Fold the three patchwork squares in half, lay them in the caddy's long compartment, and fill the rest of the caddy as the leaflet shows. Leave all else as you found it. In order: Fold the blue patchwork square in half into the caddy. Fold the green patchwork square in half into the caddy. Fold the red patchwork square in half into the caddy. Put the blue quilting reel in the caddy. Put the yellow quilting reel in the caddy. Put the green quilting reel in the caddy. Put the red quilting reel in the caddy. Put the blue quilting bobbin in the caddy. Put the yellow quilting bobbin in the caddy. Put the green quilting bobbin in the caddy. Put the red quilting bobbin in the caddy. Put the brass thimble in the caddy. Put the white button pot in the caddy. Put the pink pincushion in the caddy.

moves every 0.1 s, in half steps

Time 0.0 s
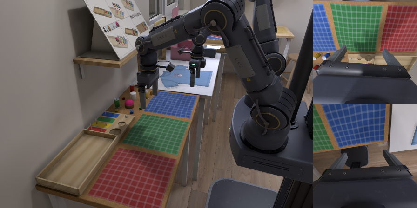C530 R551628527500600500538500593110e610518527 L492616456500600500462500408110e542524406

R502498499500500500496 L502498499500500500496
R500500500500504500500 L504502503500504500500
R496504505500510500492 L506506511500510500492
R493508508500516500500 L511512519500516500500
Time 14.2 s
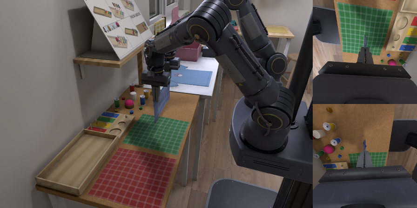C530 R514623513500600500595500469002e581525507 L499623467500600500405500531002e535530406

hold
hold
hold
hold
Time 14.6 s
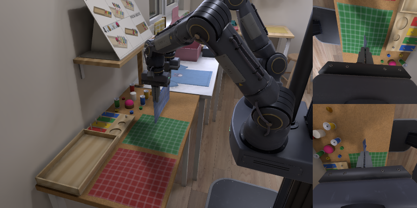C530 R513623513500600500595500469002e581525507 L499623467500600500405500531002e534530406

R504500503 L504498503
hold
hold
hold
hold
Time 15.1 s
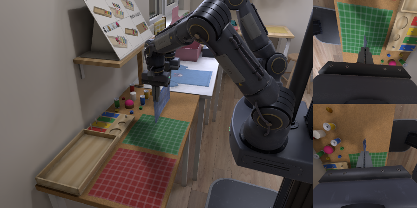C530 R514623514500600500595500469002e581525507 L499623468500600500405500531002e534530406

B500502500
B500508500
B501519500
R500498496 L500500496 B502530500
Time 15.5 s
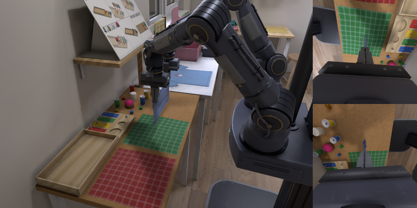C530 R513623511500600500595500469002e580525504 L498623465500600499405500531002e533530403

B502540500
B502549499
B503556499
B503561500
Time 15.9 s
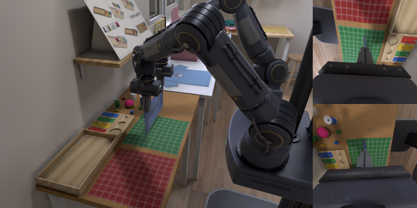C530 R503623490500600500595500469002e572525487 L488623444500600500405500532002e525530386

B503566500
B503571499
B504571499
B504570500
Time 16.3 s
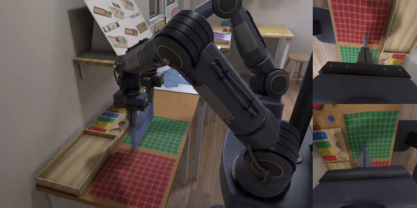C530 R491623464500600500595500469002e560525461 L476623419500600500405500532002e513530361

B503569500
B503565500
L502498499500498500500 B503559500
B502551500
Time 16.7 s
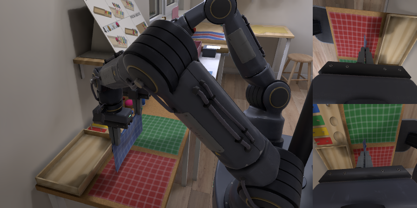C530 R479623440500600500595500469002e548525437 L464623395500600500405500531002e501530336

B502544499
R504498503 B502534499
B501524500
B500513501
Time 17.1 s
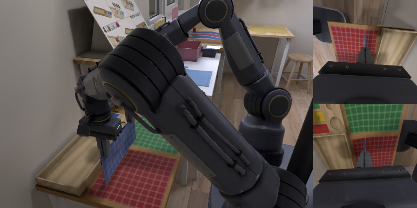C530 R474623429500600500595500469002e542525423 L458623383500600500405500531002e494530323

hold
hold
hold
hold
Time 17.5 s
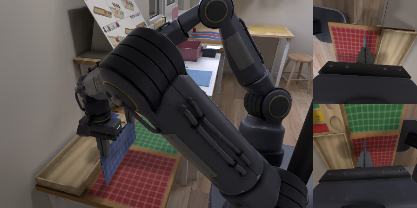C530 R474623429500600500595500469002e541525422 L459623383500600500405500531002e494530322

hold
hold
L503498501
hold
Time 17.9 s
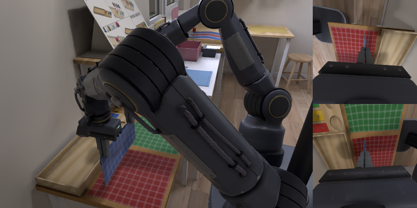C530 R474623429500600500595500469002e541525422 L459623383500600500405500531002e494530322

R495498503501500502500 L495498503501500502500
R485498506502500504500 L485500506502500504500
R472500511501500506500 L471500509502500508500
R462500514503500510500 L461500512503500510500
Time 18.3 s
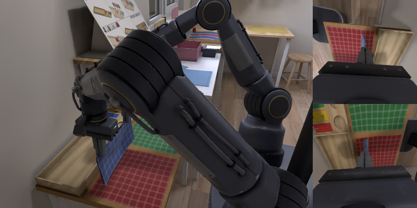C530 R469623430497600501595503469002e540526422 L454623384496600501405496531002e493531323

R452500517504500511500 L454498516504500511500
R449498519505500513500 L449500519504500511500
R445500521503500514500 L444498519505500513500
R445498521503500514500 L444500519505498513500
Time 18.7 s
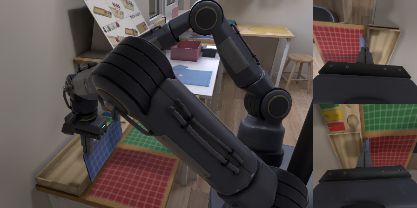C530 R458623434488599504594512469002e536529423 L443623388489599504406488531002e491534326

R444500519505500513500 L444498519506498515500
R443498520505498513500 L444500519504500516500
R444500519505498513500 L444500519503500514500
R444500519505500513500 L444502519505500513500
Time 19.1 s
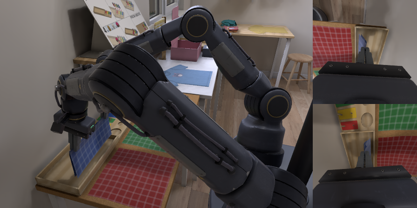C530 R446623439479598507593522471002e530534423 L431623393479598507407478530002e488537329

R446502518505500513500 L446502518505500513500
R446502518503500514500 L445502516505500513500
R444504519502500512500 L444502519504500511500
R444504519504500511500 L443504517504500511500
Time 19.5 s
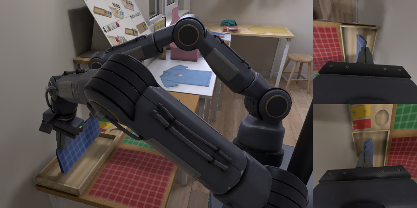C530 R434624443471595509591530471002e525540424 L419624396471595510409470529002e485542333

R446504518504500511500 L445506516502500512500
R446504518505500513500 L445504516502500512500
R448504517504500511500 L450502516504500511500
R451504515504500511500 L453504514504500511500
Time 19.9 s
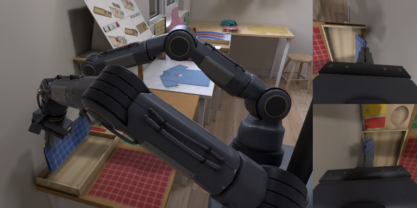C530 R423626446464593512588538472002e519548424 L408626400464592512412462528002e482548338

R461502512503500510500 L461502512503500510500
R471500509502500508500 L471502509502500508500
R485500506 L484498504
hold
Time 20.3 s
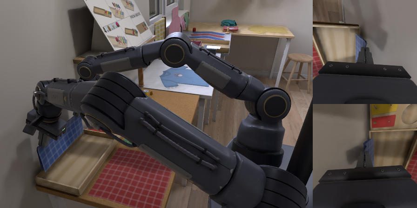C530 R417626448460591513586542472002e516553425 L402626402460591513414458528002e480552340

hold
hold
L502498499
hold
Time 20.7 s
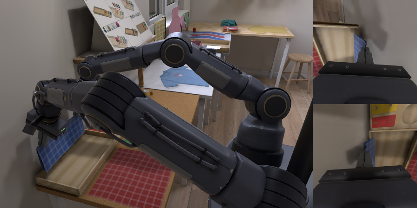C530 R417626448460591513586542472002e516554425 L402626402460591513414458528002e480552340

hold
hold
hold
hold
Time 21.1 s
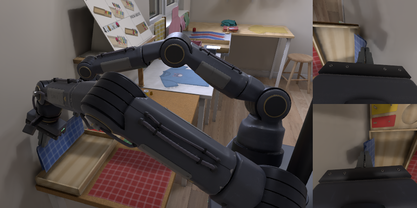C530 R417626448460591513586542472002e516554425 L402626402460591513414458528002e480553340

hold
hold
hold
hold
R502502499 L502502499
